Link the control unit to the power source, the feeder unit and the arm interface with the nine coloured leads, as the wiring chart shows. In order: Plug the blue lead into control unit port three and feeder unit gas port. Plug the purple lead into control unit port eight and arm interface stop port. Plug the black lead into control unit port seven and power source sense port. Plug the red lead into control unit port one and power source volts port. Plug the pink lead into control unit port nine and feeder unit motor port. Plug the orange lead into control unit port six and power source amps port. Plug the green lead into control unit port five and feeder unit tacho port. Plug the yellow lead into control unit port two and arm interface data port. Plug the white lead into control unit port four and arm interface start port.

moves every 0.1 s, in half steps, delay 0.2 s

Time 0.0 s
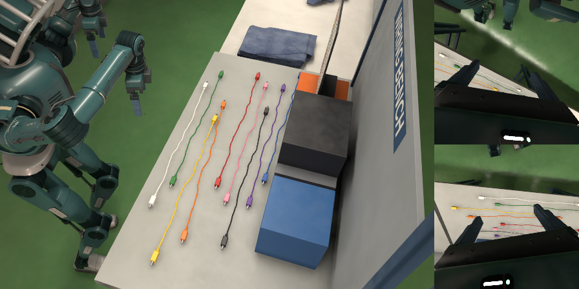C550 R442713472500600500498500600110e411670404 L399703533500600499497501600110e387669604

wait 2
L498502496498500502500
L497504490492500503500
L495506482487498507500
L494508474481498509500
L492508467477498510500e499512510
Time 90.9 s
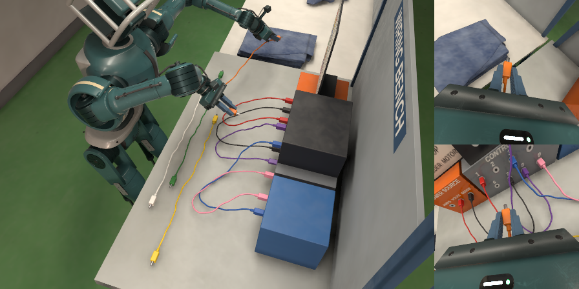C550 R523757506576561479459522412017e478679457 L575757628573562530538500408017e469713645

R575554481510494497500 L492526359500544500500
R568548479506498498500e511542491 L484526353498546502500
R564546480504500498500 L479528346498546502500
R555540482504500498500e509546491 L485528367500538500500
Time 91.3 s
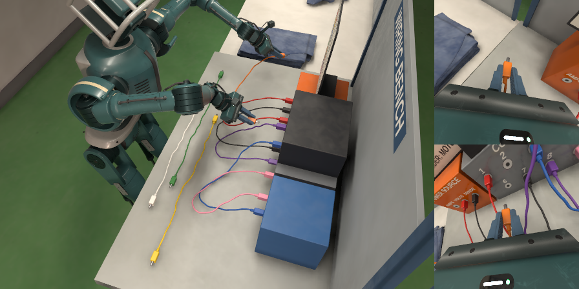C550 R541769505580559495471532410017e481690451 L576762601579561507508501400017e476711641

R547536483e507556482 L499526396500530500500
R543532483e505550486 L512528419498522502500
R541530485e504546494 L521528433498516500500
R533522488e502536494 L521524451500510500500
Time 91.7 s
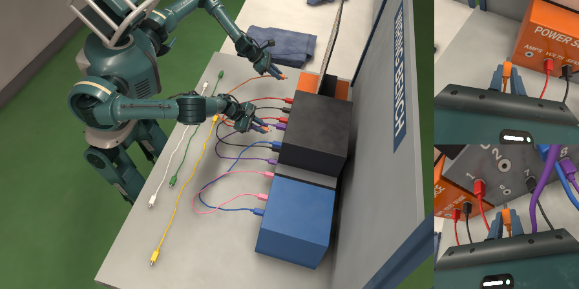C550 R553778502581559497472534410017e483700449 L574768572577562484479501402017e488709635

R523516492e501532492 L516516467500506500500
R510508495 L509508481500504500500
R504504498 L504504494500502500500
hold
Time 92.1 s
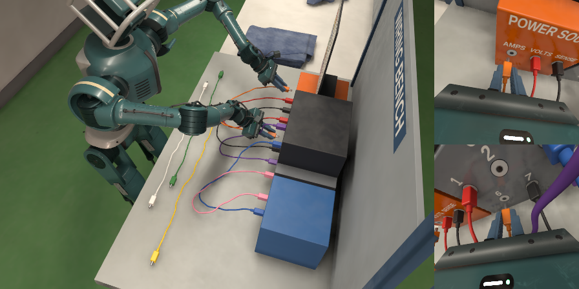C550 R561783499581559497471534410017e484709448 L579773560575562477470500404017e497709627

hold
L500500500
hold
hold
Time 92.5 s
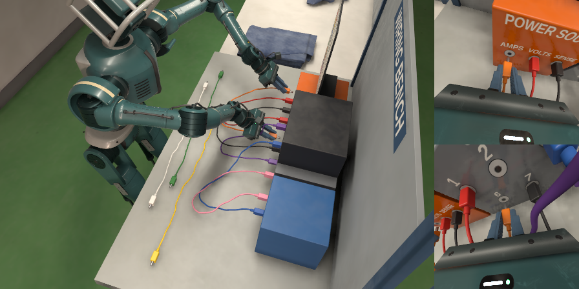C550 R561783499581559497472534410017e484709448 L579773560575562476470500405017e497709627

R504498500 L502500498
R506496500 L504498496
R510498499 L508498497
R512498497 L512498495
R510500497 L517500493
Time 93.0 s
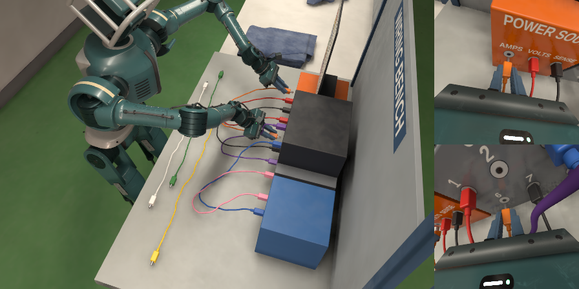C550 R562783499581559497472534410017e484709448 L580773559575562476470500405017e498709626

R506500496 L521500491
R508500497 L527500492
R514500495 L535502488
R521502493 L531502490
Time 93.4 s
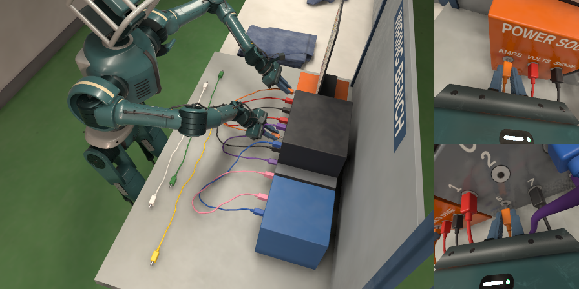C550 R564783499581559497472534410017e484709448 L583773558575562476470500405017e500708624

R524502494
R529498492 L514500497
R531498492 L506500498
R529498492 L504500498
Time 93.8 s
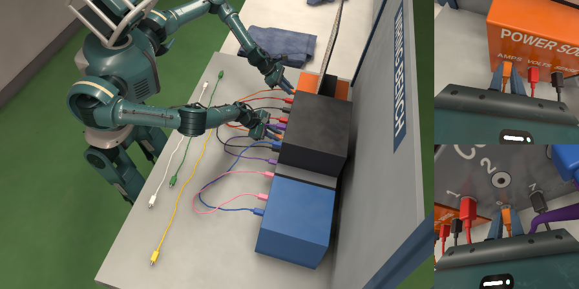C550 R567783497580560497471534410017e484710449 L585773558575562477470500405017e501708622

L504500498
R512498495500500496500 L502500498
R502498498 L500500500
R498498500
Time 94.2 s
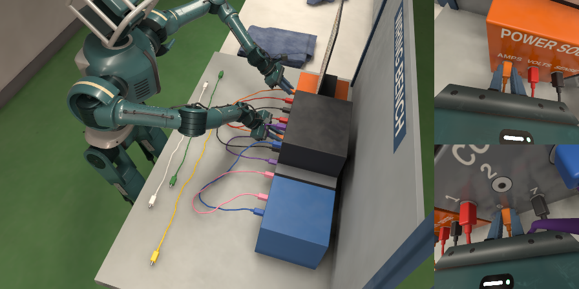C550 R568783497580560497471534410017e484710449 L585773558575562477470500405017e501708622

L500500500
hold
hold
R500498502500500498519 L500500500500500500519
hold
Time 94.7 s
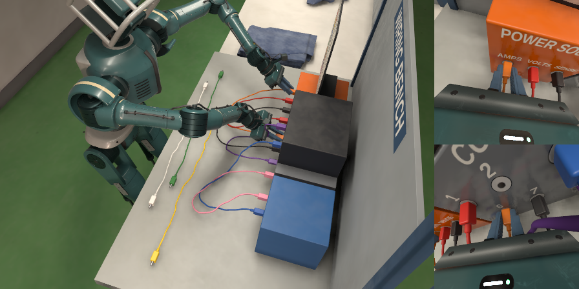C550 R568783497581559497472534410017e484711449 L585773558575562476470500405017e501708623

R498500500
hold
hold
hold
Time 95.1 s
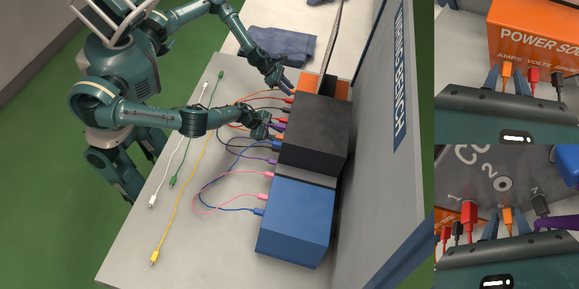C550 R568783497581558497472534410036e484711449 L585773558575562476470500405036e501708623

R492494499 L496496502
R472480500 L484488505e489490511
R448462502 L469478512500498500500e478488523
R425448505 L450470523500492500500e463494538
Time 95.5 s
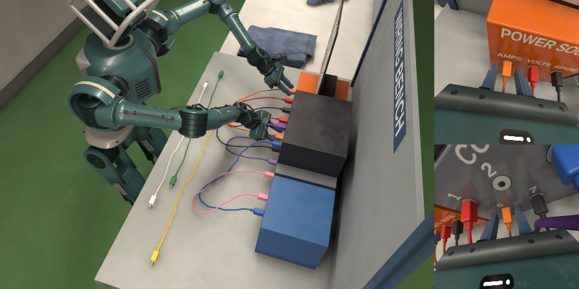C550 R565781497581559497472534410036e484709447 L584772558575562476470500405036e500707624

R416440504498500502500 L438474532500482500540e461500537
R412436504 L433488541500470500540
R412436502e480438477 L433504547500460498540
R412436502e477440480 L434514550500454498500
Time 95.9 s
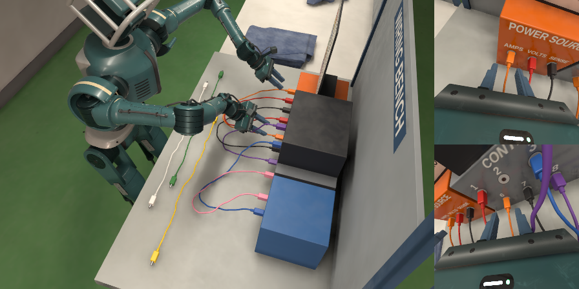C550 R548768498581559497472534410036e480697440 L571767564577562486482500402047e492707631

R408442498500504502500e477446486 L436516550500452500500
R401458485498516504500 L434516550500452500500
R398482469494528506540 L434516550500452500500
R403516447491544509540 L434518550500452500500
